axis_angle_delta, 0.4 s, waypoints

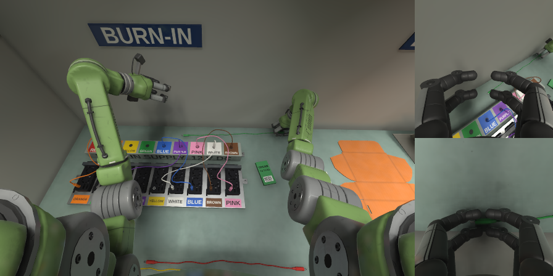R 639 -377 4, 9 0 -100, -4 100 0, 5, tips 18 -11 130, 18 10 130, -18 10 130, -18 -10 130. L 599 182 312, 65 -41 -64, -53 -85 0, 21, tips 19 18 131, 18 -19 130, -18 -19 130, -18 19 131. Base. Camera 106 1 715, 57 1 -82, 2 -100 0

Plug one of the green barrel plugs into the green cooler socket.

right position: -2.0 0.0 -0.5; rotation: 0.97 -0.05 0.24 0.4; gripper: 0.6; thumb: 0.0 0.0 0.0; index: 0.0 0.0 0.0; middle: 0.0 0.0 0.0; ring: 0.0 0.0 0.0
left position: 0.0 0.1 0.1; rotation: -0.69 -0.72 0.05 0.6; gripper: 2.1; thumb: -0.1 0.1 0.0; index: 0.0 0.1 0.0; middle: 0.0 -0.1 0.0; ring: 0.0 0.0 0.0
base: 0.0 0.0 0.0
